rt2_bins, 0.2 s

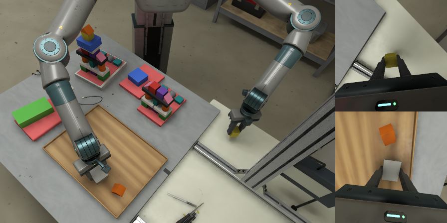R 711 -377 22, 0 0 -100, 49 -87 0, 57. L 632 272 67, 1 0 -100, 5 100 0, 38. Base. Camera 1087 -263 1015, -53 21 -82, 21 97 11

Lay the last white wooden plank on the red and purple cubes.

0 128 128 129 128 128 128 162 128 128 128 128 128 128 255 128 128 128
